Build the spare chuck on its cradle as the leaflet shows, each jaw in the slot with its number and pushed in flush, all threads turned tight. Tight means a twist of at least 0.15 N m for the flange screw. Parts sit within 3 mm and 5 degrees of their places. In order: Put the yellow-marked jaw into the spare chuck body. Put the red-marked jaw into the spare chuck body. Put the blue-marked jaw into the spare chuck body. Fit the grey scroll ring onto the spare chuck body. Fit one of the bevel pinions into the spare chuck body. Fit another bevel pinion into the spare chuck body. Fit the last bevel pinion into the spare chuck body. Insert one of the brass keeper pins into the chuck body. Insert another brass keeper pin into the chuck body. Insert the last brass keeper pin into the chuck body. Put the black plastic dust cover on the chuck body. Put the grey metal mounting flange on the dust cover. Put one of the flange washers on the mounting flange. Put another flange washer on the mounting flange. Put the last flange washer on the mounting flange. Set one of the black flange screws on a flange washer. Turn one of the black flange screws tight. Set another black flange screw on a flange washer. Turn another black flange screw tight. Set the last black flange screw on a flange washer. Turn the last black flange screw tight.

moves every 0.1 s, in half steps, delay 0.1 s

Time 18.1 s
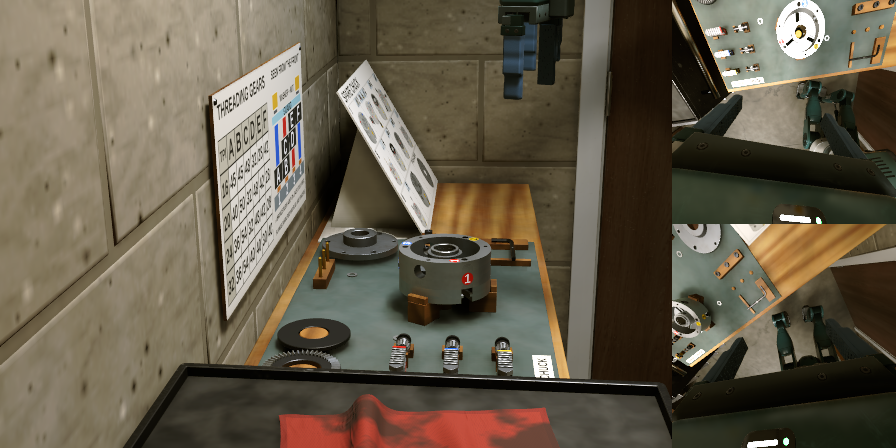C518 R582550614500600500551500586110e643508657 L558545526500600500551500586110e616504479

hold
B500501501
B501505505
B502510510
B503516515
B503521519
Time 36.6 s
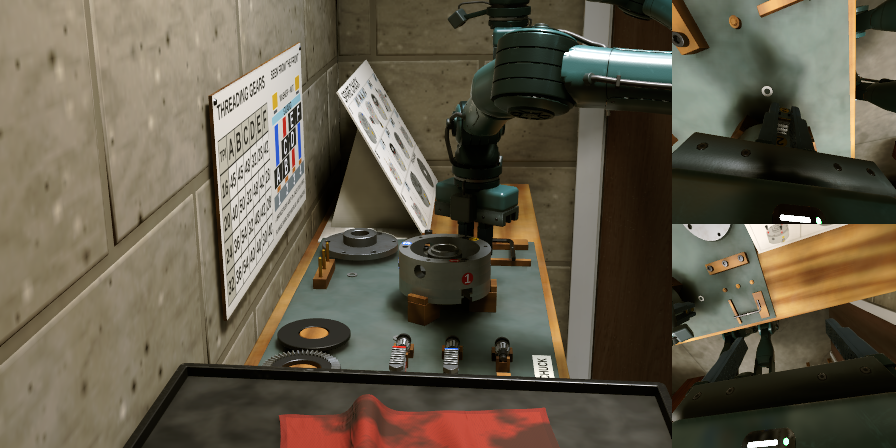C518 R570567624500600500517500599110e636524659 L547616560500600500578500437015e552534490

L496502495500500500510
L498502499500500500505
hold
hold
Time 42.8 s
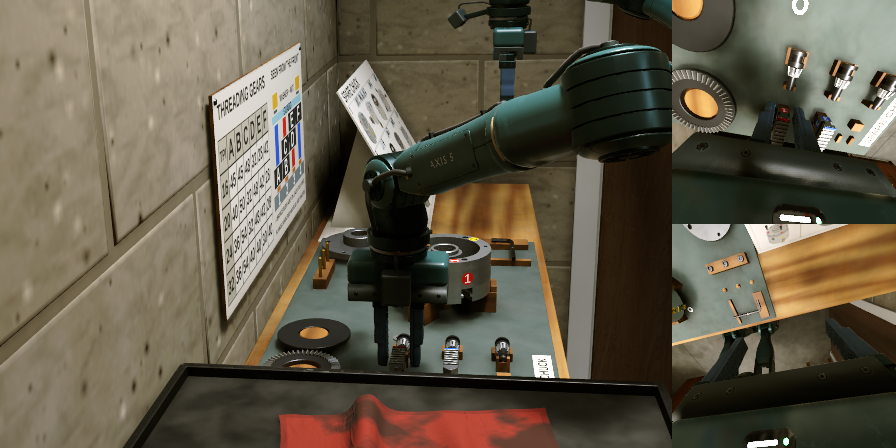C518 R570567624500600500517500599110e636524659 L515618491500600500599500485026e558534436

hold
L502500501500500500474
hold
hold
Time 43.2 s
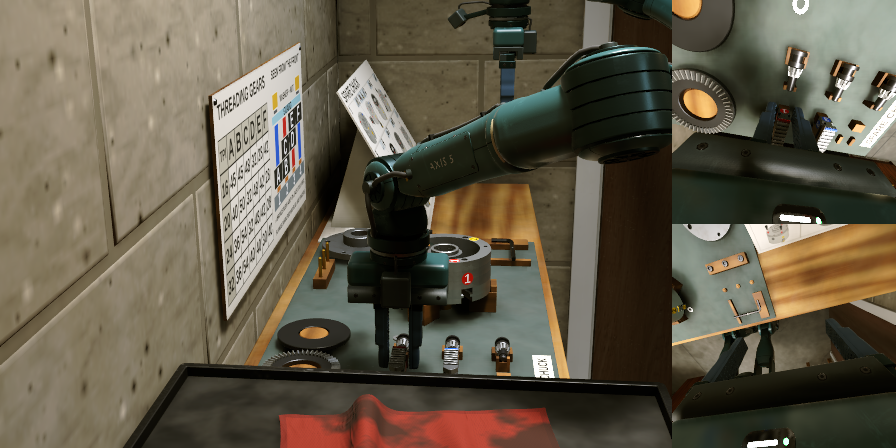C518 R570567624500600500517500599110e636524659 L515619491500600500599500485016e558534436

hold
hold
hold
L500482500
L500466500500504500500e505480496
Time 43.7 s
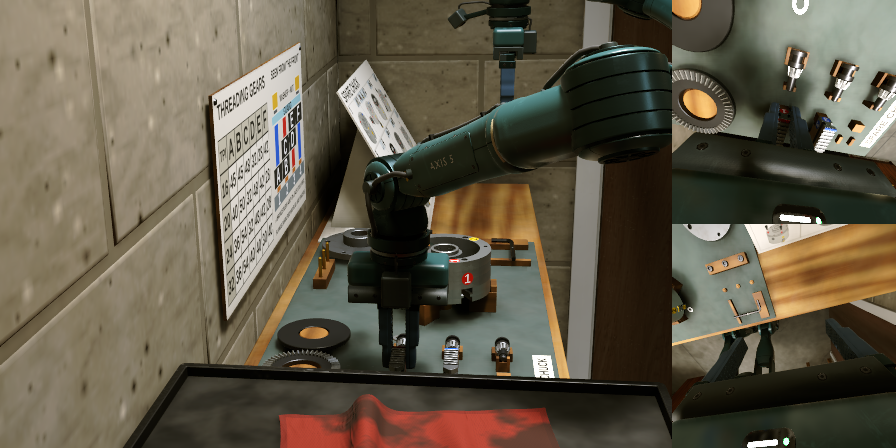C518 R570567624500600500517500599110e636524659 L515617491500600500599500485015e558533436

L505452503500514500500e507470495
L513446509500530500500
L523456517500552500500
L531476522498570499500
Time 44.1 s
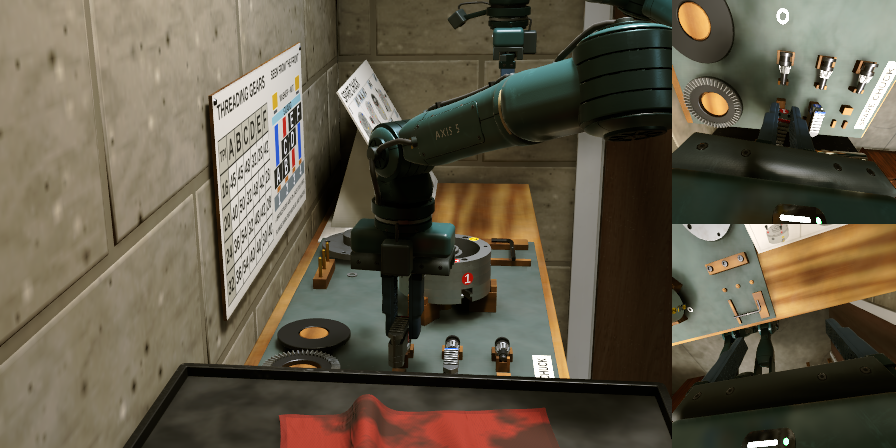C518 R570567624500600500517500599110e636525659 L518607493500600500593500462015e559528434

L537490525498586499500e499494502
L542496527500594500500e498496504
L542498527500598500500e498498504
L542500527500598500500e497502505
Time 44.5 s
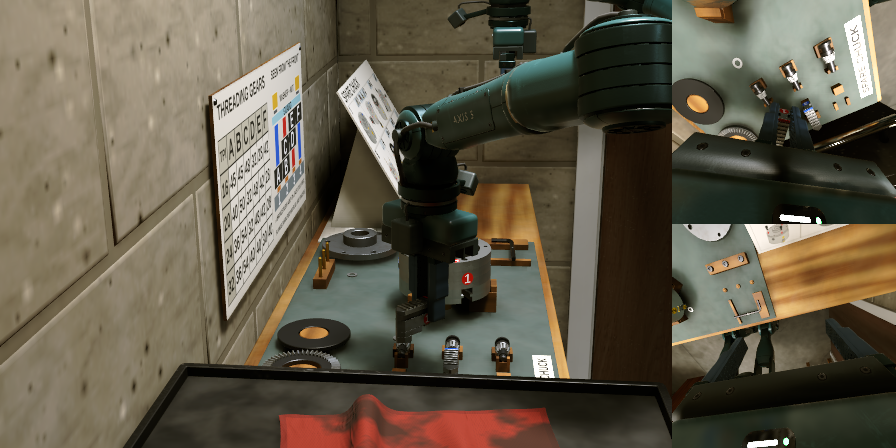C518 R570567624500600500517500599110e636524659 L527606499500600500548500412015e559527435

L541500529501598498500e496502507
L543500530500598500500e495502509
L544498528500596500500e494496515
L544498528500598500500e494496515
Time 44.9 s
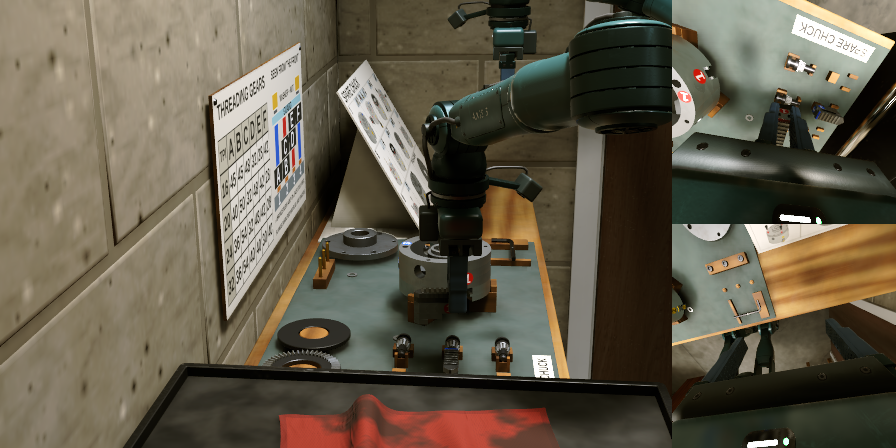C518 R570567624500600500517500599110e636524659 L536606505500600500476500403015e558527437

L541500529500598500500e493500512
L539502528500596500500e491502520
L535508528500584500500e490502522
L529518527500568500500
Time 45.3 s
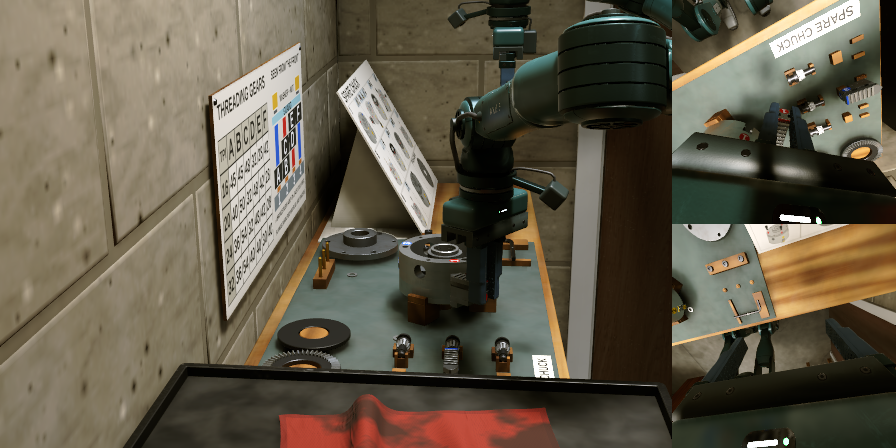C518 R570567624500600500517500599110e636524659 L545607511500600500419500442015e556528441

L514532524501546498500
L505542523501528498500
L499538518502512501500
L499526511
